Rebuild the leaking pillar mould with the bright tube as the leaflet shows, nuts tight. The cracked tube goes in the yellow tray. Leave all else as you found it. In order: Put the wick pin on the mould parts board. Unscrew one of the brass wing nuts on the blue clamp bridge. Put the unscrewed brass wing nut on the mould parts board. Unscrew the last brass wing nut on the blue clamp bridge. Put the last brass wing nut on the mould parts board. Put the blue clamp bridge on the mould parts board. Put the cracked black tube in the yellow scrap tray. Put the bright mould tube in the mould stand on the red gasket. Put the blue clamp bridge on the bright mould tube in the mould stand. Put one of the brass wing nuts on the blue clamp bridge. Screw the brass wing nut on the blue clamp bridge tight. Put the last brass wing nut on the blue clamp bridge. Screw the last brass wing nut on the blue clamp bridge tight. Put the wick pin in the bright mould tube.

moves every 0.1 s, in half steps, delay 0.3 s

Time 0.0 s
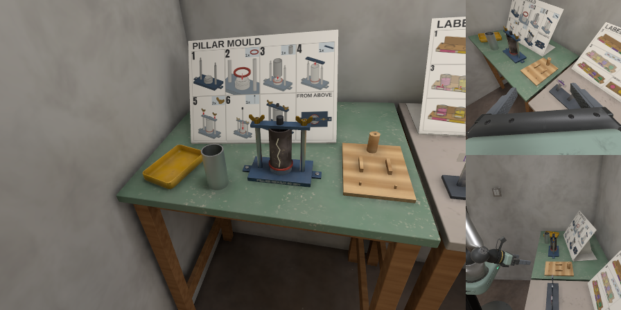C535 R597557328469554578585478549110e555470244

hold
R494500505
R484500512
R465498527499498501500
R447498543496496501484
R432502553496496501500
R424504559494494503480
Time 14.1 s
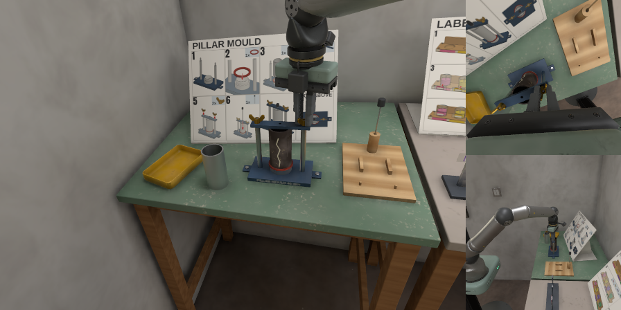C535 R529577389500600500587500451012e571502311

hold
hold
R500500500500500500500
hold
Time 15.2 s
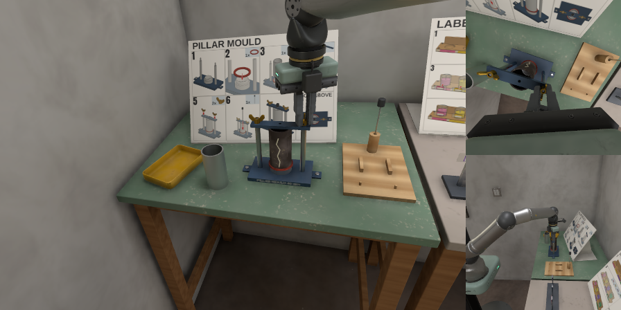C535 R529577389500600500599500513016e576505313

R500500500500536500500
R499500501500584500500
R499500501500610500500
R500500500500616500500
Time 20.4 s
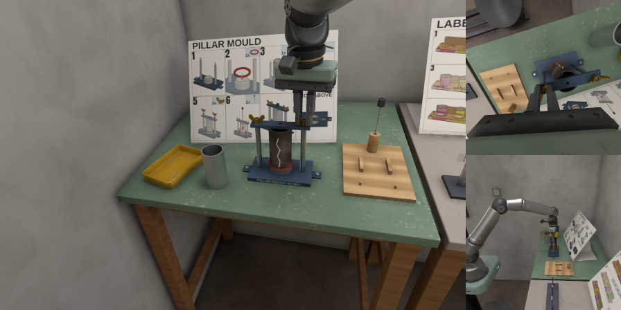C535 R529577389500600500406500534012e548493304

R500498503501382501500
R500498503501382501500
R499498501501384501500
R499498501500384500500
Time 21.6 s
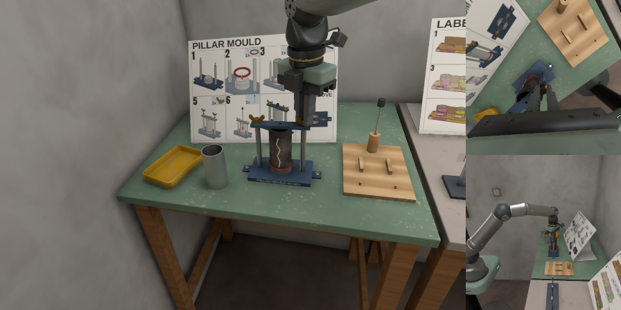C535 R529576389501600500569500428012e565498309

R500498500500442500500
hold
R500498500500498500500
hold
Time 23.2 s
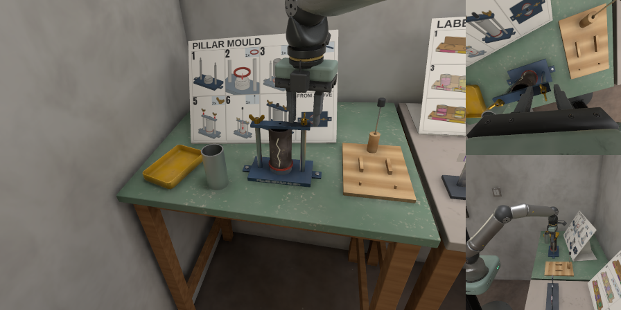C535 R529576389500600500581500442042e567499309

R500500500500616500500
R500500500500618500500
R500500500500618500500
R500500500500616500500e479494495
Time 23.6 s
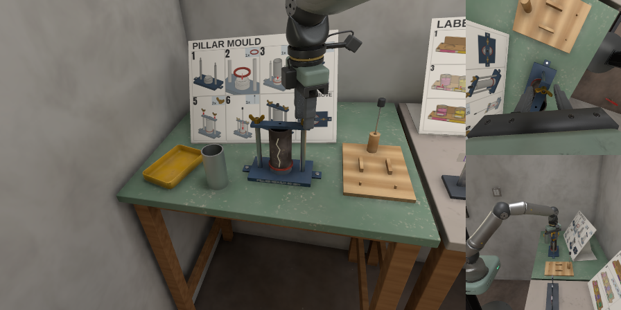C535 R529576389500600500505500400042e561496307

R500500500500616500500
R500500500500618500500
R500500500500618500500
R500500500500616500500
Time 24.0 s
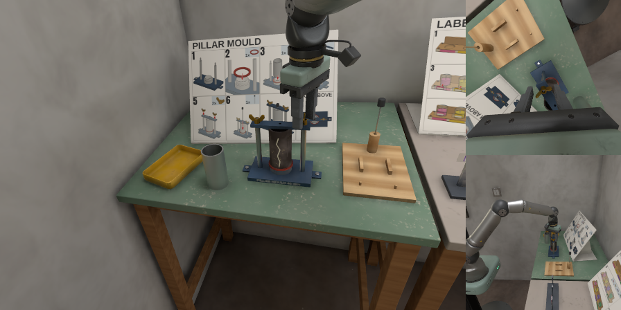C535 R529576389500600500425500434042e555494306

R500500500500616500500
R500500500500616500500
R500498500500616500500
R500498500500618500500
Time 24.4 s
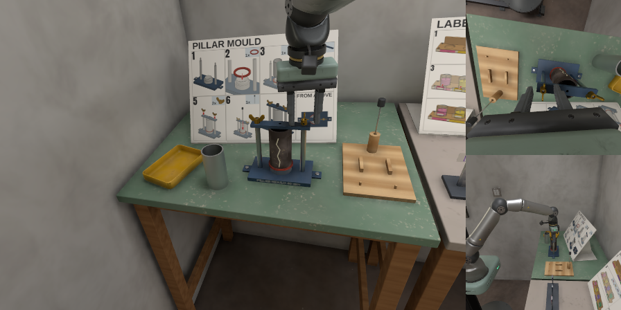C535 R529576389500600500402500518042e549493304

R500500500500618500500
R500500500500616500500
R500500500500616500500
R500500500500618500500
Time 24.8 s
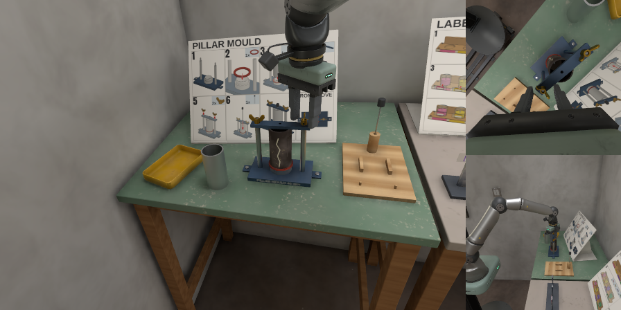C535 R529576389500600500453500588042e543492303

R500502500500618500500
R500502500500616500500
R500500500500616500500
R500500500500616500500
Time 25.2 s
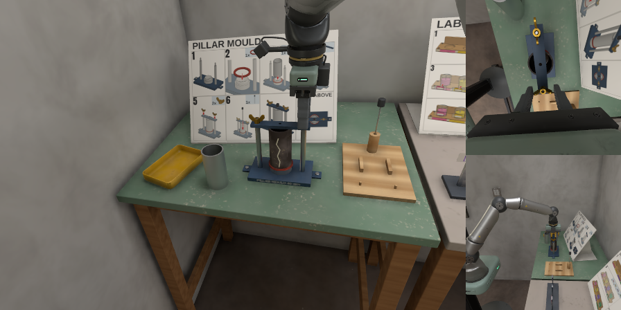C535 R529576389500600500540500592042e538493303

R500500500500602500460
R500500500501558499460
R500500500501518499460
hold
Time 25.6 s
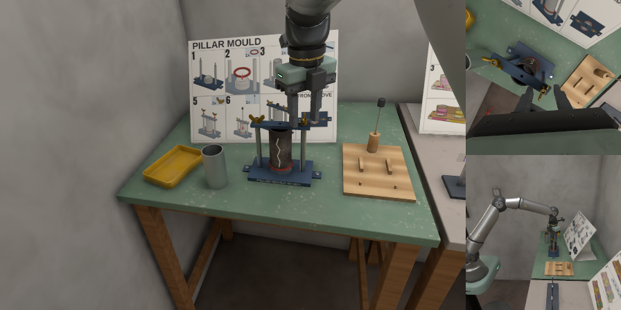C535 R529576389500600500596500528042e532494302

R500500500500484500500
R500500500500440500500
R500500500500400500500
R500500500500384500500
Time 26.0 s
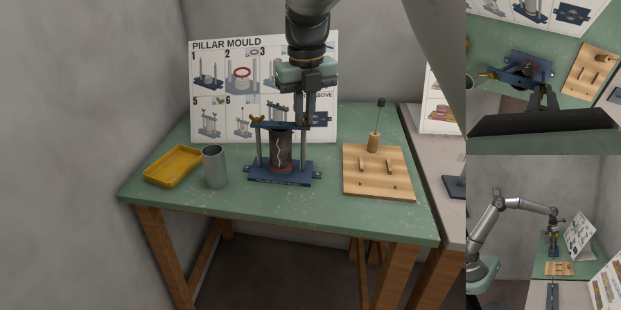C535 R529576389500600500599500514012e530494302

R500500500500382500500
R500500500500382500500
R500500500500384500500
R501500501500384500500
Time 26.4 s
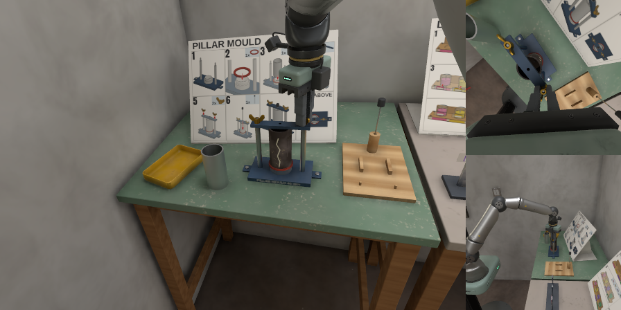C535 R529576389500600500564500577012e534493302

R501500501500382500500
R501500501500382500500e532498506
R501500501500384500500
R501500501500384500500
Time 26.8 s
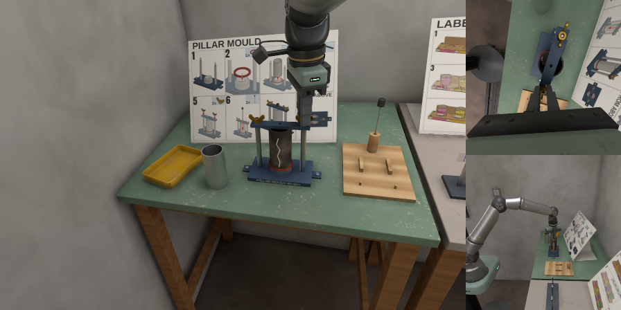C535 R529576389500600500479500598012e540492303

R501500501500382500500
R500500503500382500500
R500500503500384500500
R500500503501384501500
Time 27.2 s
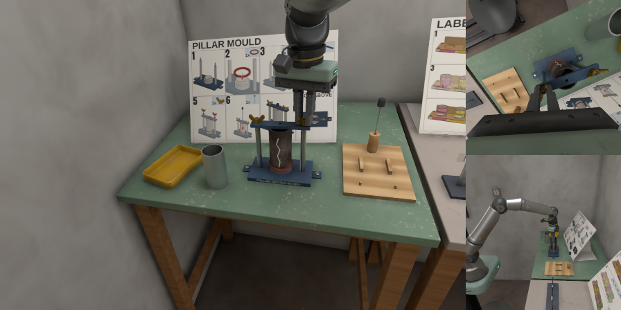C535 R529576389500600500411500545012e546492304

R500500503501382501500
R500500503500382500500
R500500503500382500500
R499500501501382501500
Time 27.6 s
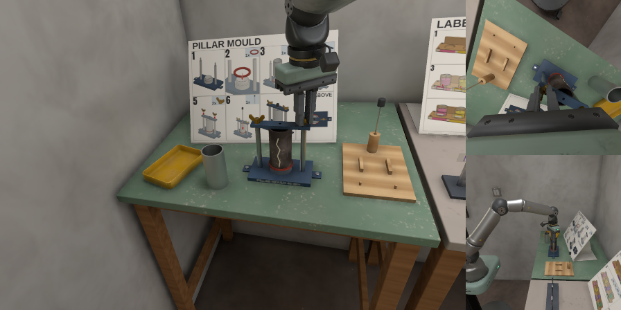C535 R529576389500600500409500458012e552493305

R499500501501384501500
R499500501500384500500
R499500501500382500500
R499500501499382501500e535516512
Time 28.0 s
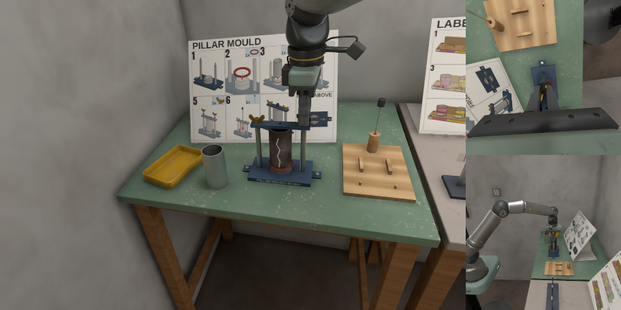C535 R529576389500600500476500403012e557494306

R499500501499384501500
R499500501500384500500
R500500500500382500500
R500500500500382500500
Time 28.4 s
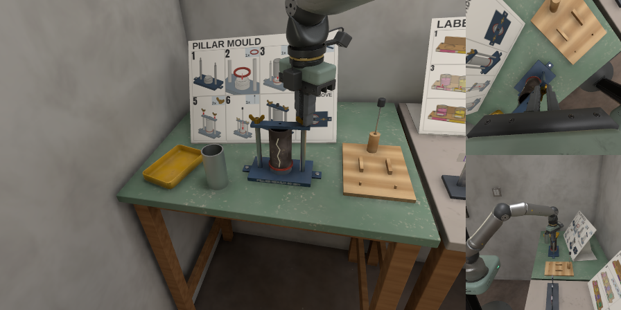C535 R529576389500600500561500421012e564497308

R500500500500398500500
R500500500500442500500
hold
hold
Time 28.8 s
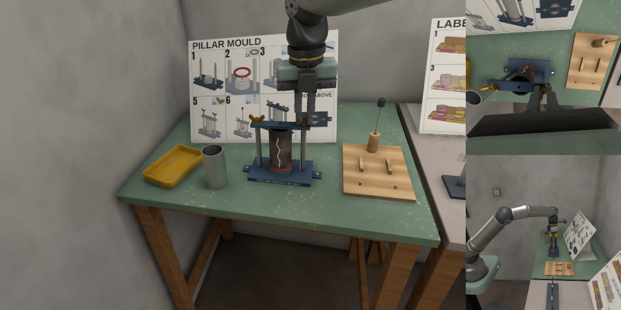C535 R529576389500600500600500497012e570500310

R500500500500500500531
hold
hold
hold
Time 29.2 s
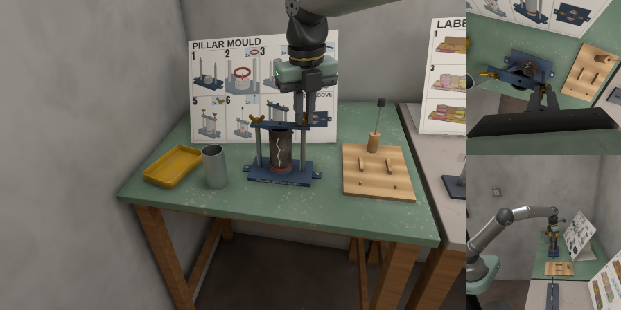C535 R529576389500600500599500513012e572501311

R500500500500502500500
R500500500500536500500
R500500500500584500500
R499500499500610500500
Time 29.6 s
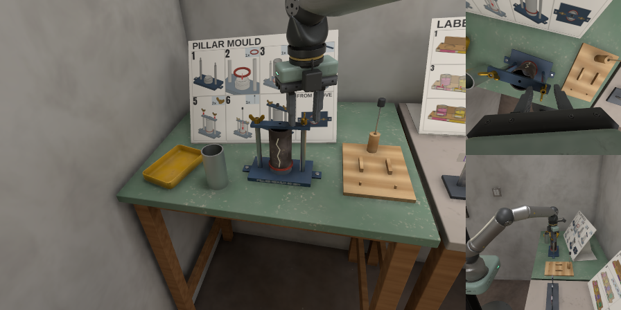C535 R529576389500600500599500513043e572501311

R500498500500616500500
R500500500500616500500
R500500500500616500500
R500500500500618500500
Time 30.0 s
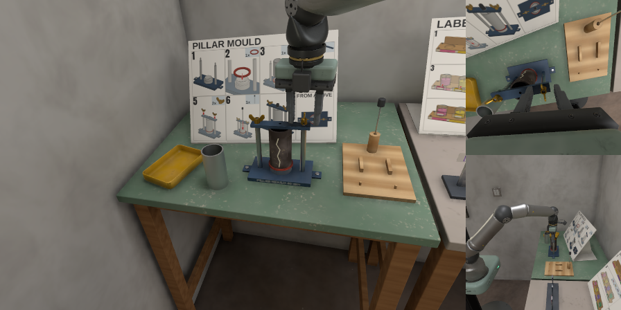C535 R529576389500600500587500451043e568499309

R500498500500618500500e478492493
R500500500500616500500
R500500500500616500500
R499500499500616500500
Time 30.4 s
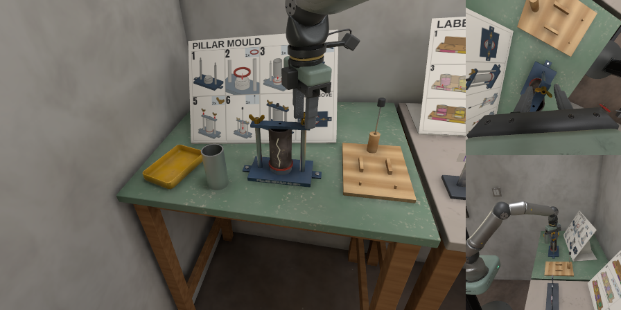C535 R529576389500600500516500401043e561496307

R500500500500618500500
R500500500500618500500
R500500500500616500500
R500500500500616500500
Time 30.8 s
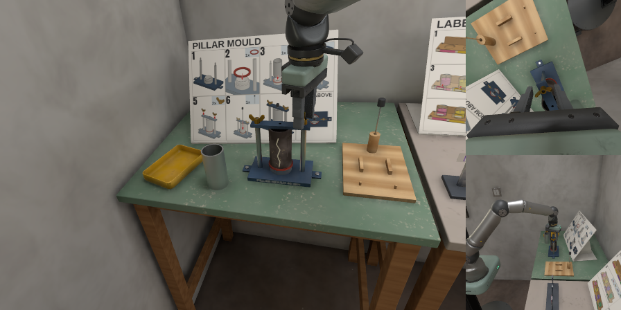C535 R529576389500600500433500426043e556494306

R500500500500616500500
R499500499500616500500
R500500500500618500500
R500500500500618500500
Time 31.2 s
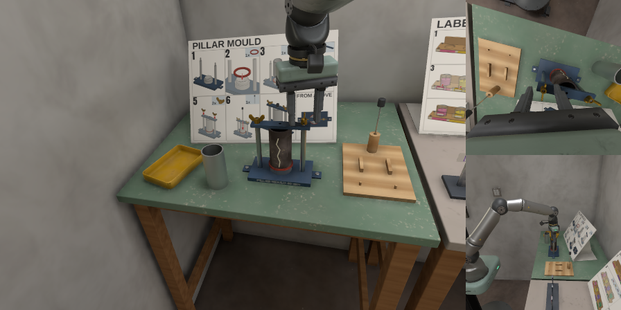C535 R529576389500600500400500506043e550493305

R500500500500616500500
R500500500500616500500
R500500500500618500500
R500500500500618500500
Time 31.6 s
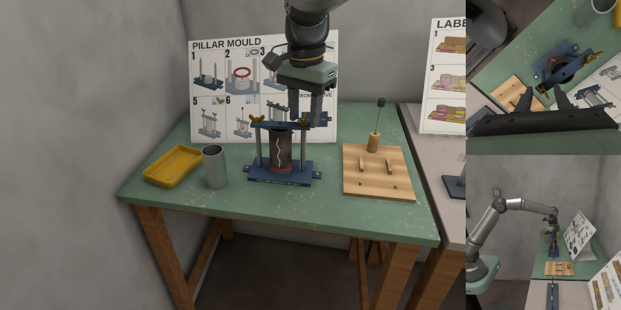C535 R529576389500600500443500582043e544492304

R500500500500616500500
R500500500500616500500
R500500500501616499500
R500502500501616499500
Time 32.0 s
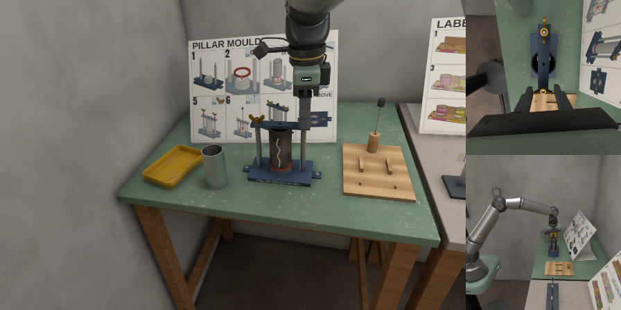C535 R529576389500600500529500596043e538493303

R500502500500616500460
R500500500500582500460
R500498500500534500460
hold
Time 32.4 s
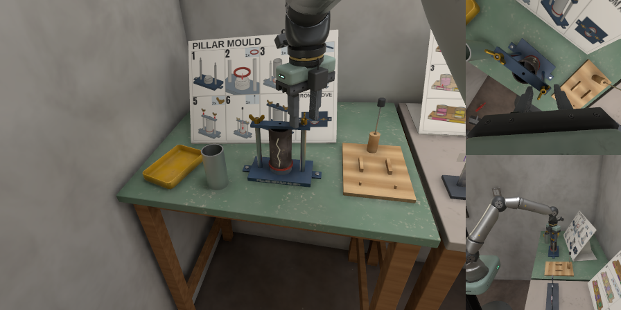C535 R529576389500600500593500538043e532493302

R500498500500498500500
R500500500500462500500
R500498500500416500500
R500498500500390500500
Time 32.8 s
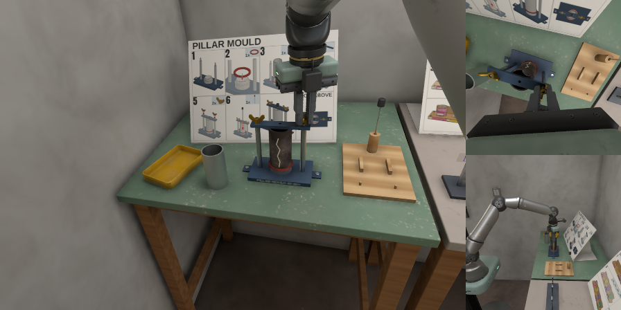C535 R529576389500600500599500512012e530494302

R500500500500384500500
R500500500500384500500
R500498500500382500500
R500498500500382500500e532496503
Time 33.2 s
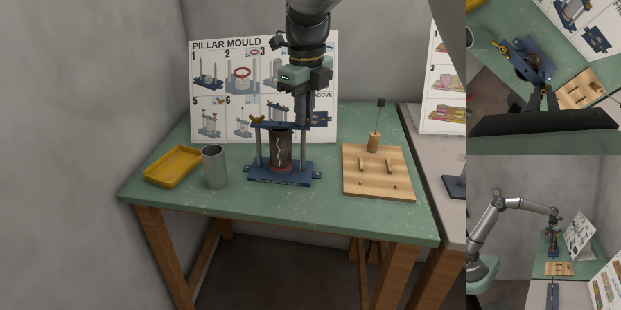C535 R529576389500600500572500570012e534493302

R501498501500382500500
R501498501500382500500
R501498501501384501500
R501498501501384501500
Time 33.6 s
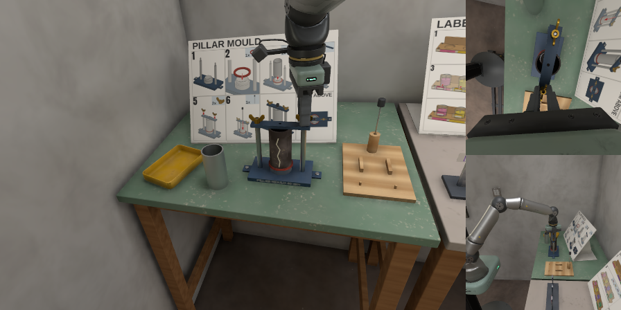C535 R529576389500600500490500600012e540492303

R501498501500384500500
R501498501500382500500
R500498503501382501500
R500498503501384501500
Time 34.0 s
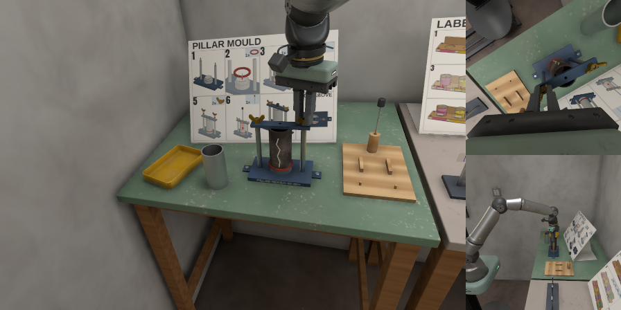C535 R529576389500600500416500555012e546492304

R500498503500384500500
R500498503500382500500
R500498503501382501500
R500498503501384501500
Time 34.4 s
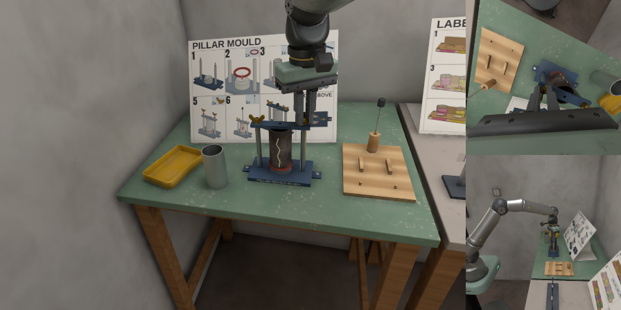C535 R529576389500600500405500469012e551493305

R499498501501384501500
R499498501501382501500
R499498501500382500500
R499498501500382500500e533516510
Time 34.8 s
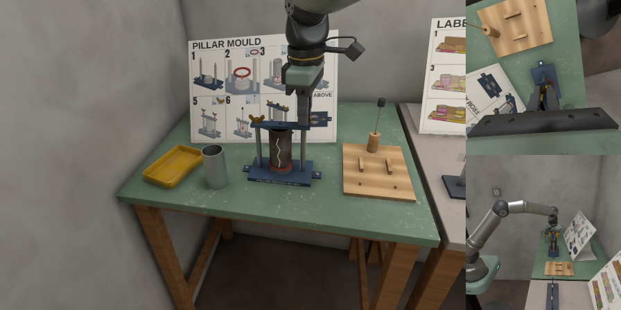C535 R529576389500600500465500406012e557494306

R499498501499384501500
R499498501499384501500
R499498501501382501500
R500498500501382501500
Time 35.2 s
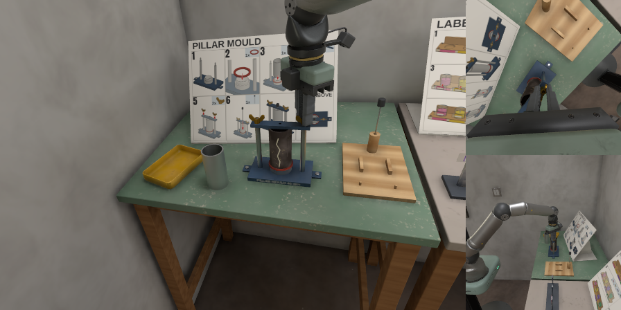C535 R529576389501600500552500415012e563497308

R500498500500384500500
R500498500500420500500
R500498500500466500500
hold
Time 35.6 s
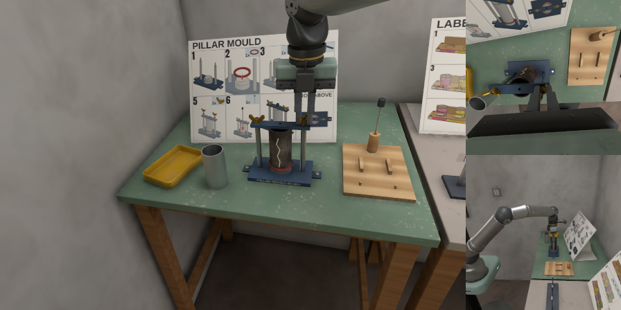C535 R529576389500600500599500487012e569500310

hold
R500498500500502500530
hold
hold
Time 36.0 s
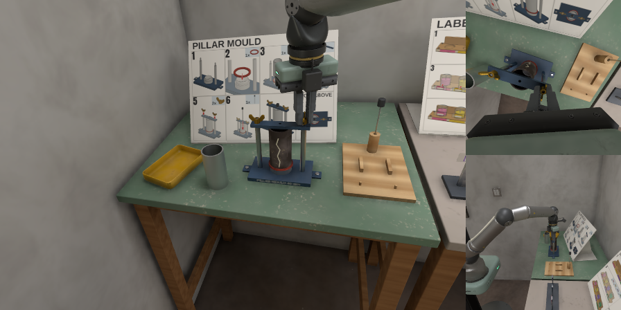C535 R529576389500600500599500513012e572502311

hold
R500502500
R500502500500534500500
R500502500500584500500
R499500499500610500500
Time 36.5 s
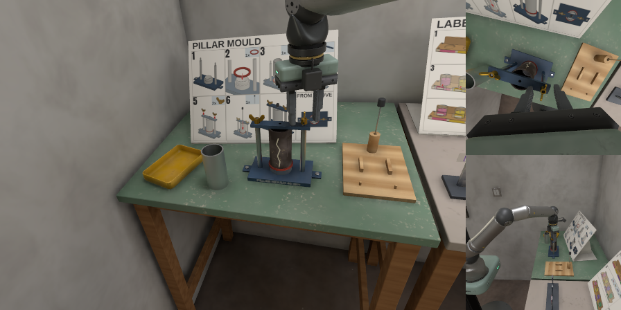C535 R529576389500600500599500512042e572501311

R500498500500616500500
R500500500500618500500
R500500500500618500500
R500500500500616500500
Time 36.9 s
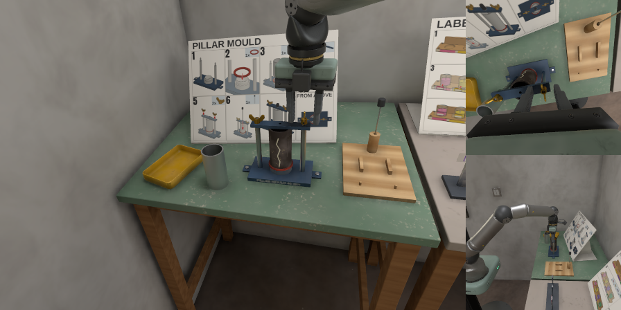C535 R529576389500600500587500451042e568499309

R500498500500616500500
R500500500500616500500
R500500500500616500500
R500500500500618500500
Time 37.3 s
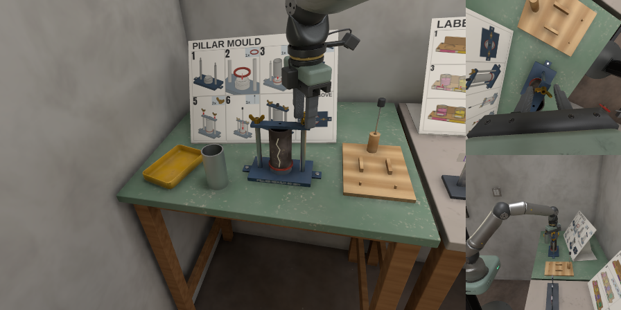C535 R529576389500600500516500401042e561496307

R500500500500618500500
R500500500500616500500e480496496
R500500500500614500460
R500500500500582500460
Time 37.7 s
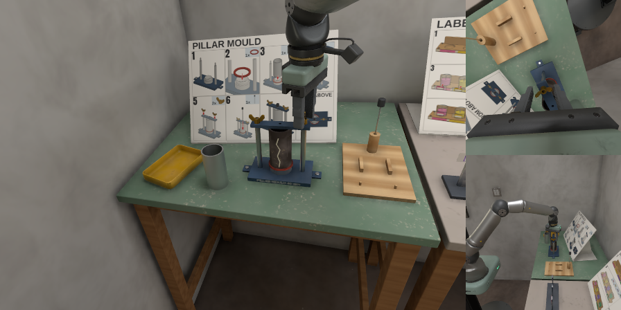C535 R529576389500600500432500426042e555494306

R499498499500534500460
R500500500
hold
R500498500500468500500
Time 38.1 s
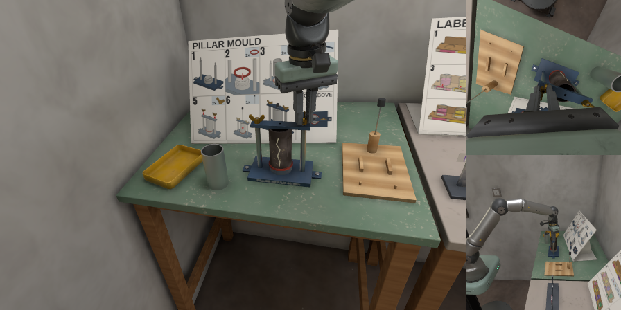C535 R529576389500600500401500487012e551493305

R500498500500426500500
R500498500500404500500
R500498500500400500500
R500496500500400500500
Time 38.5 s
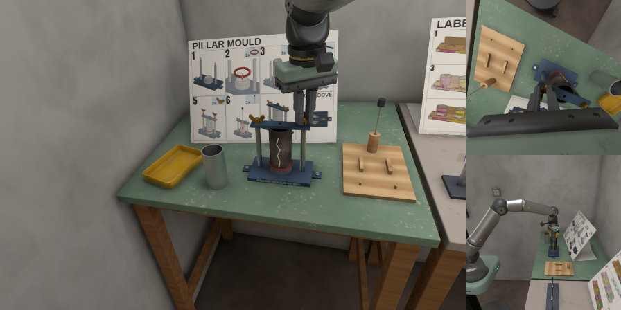C535 R529576389500600500405500470012e551493305

R500496500500400500500
R500496500500400500500
R501494501501398499500
R501494501501398499500
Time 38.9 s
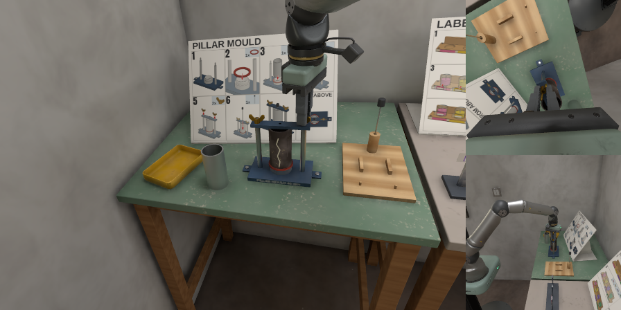C535 R529576389500600500452500412012e556494306

R501494501500400500500
R501494501500430500500
R500500500500472500500
hold
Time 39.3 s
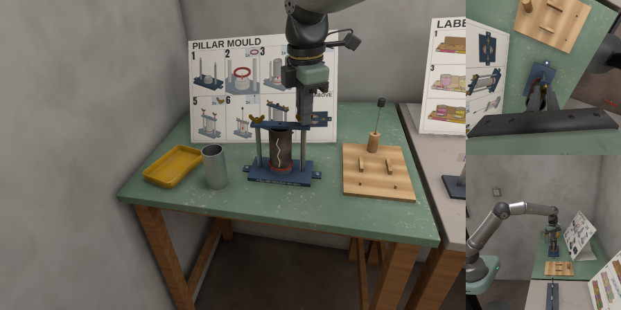C535 R529575389500600500527500404012e561496307

hold
R501488501
R504478499500502500500
R520480490500510500500
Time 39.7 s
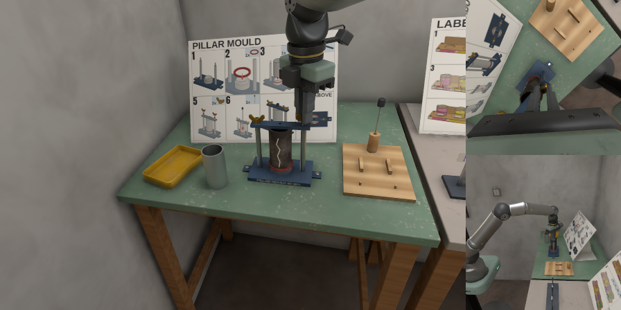C535 R529575389500600500547500412012e563497308

R542492481500524500500
R567510469500554500500
R584528462500582500500
R590542459500598500500
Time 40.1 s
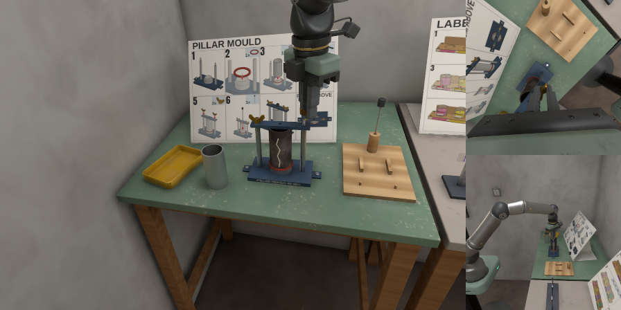C535 R532571388500600500542500409012e563495306

R587548459500602500500
R584552462500602500500
R582558463500600500500
R578566464500600500500
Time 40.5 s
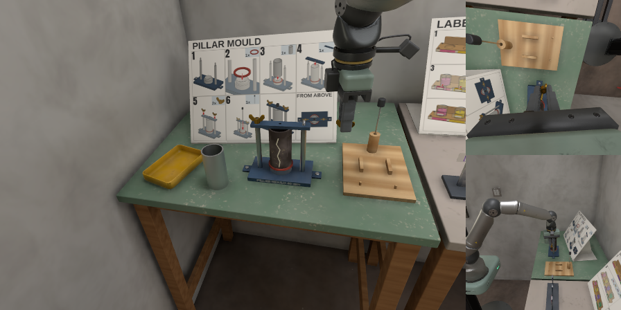C535 R550578379500600500480500402012e567489297

R571568465500596500500
R554568476500572500500
R535564485500544500500
R517548492500520500500
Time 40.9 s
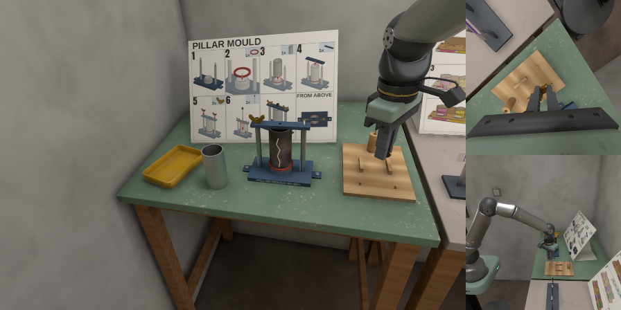C535 R568592371500600500417500444012e569486293

R503530497e509510513
R500514500e507506507
R500506500e503502503
hold
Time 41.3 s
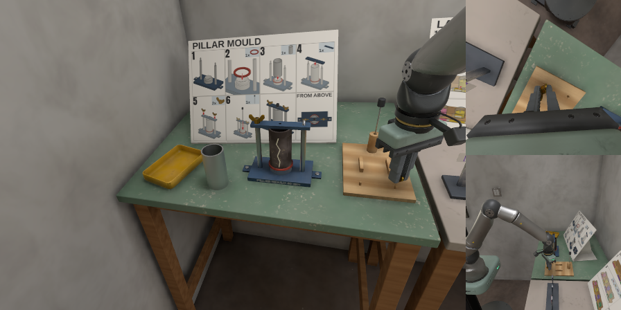C535 R575604368500600500404500471012e570489297

hold
R500504500499502499500
R500510500
R499514501
R500514500
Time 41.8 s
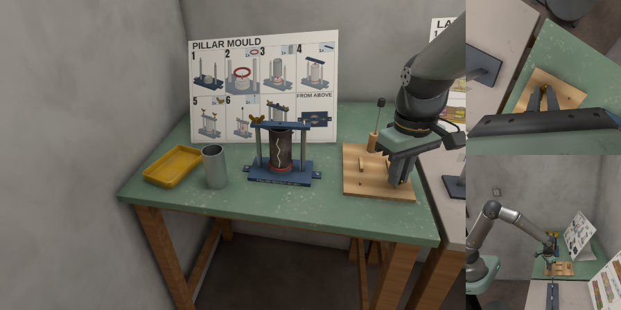C535 R574606368500600501405500470012e571490298

R500512500
hold
R500502500
hold
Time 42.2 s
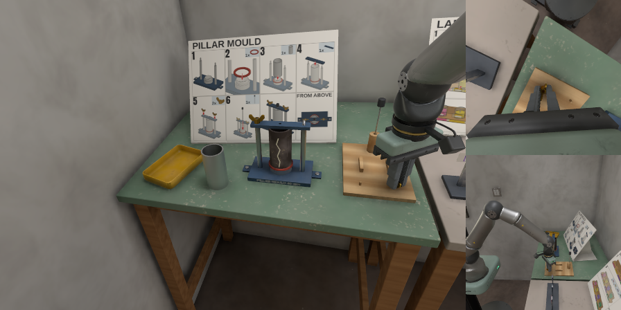C535 R574608368500600500404500471012e571491299

hold
R500500500500500500512
hold
hold
hold
